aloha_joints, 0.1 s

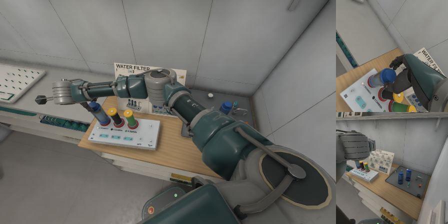R joints 75 1 -88 67 38 -81 83, 642 122 214, 0 -2 -100, 98 -22 0, 51, tips 16 15 124, 23 80 126, 6 80 126, -10 40 60, -21 39 55. Torso joints 828. Base. Head -27 56. Camera 119 -33 737, 50 -25 -83, -45 -89 0
[1.303, 0.015, -1.532, 1.173, 0.659, -1.415, 1.455, 0.53, 0.016, 0.015, 0.124, 0.023, 0.080, 0.126, 0.006, 0.080, 0.126, -0.010, 0.040, 0.060, -0.021, 0.039, 0.055, 0.828, 0.000, 0.000, 0.000, -0.469, 0.973]

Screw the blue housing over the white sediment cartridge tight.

[1.300, 0.152, -1.523, 1.286, 0.758, -1.125, 1.030, 0.53, 0.016, 0.014, 0.124, 0.024, 0.079, 0.126, 0.006, 0.080, 0.126, -0.010, 0.040, 0.062, -0.021, 0.039, 0.056, 0.828, 0.000, 0.000, 0.001, -0.468, 0.972]
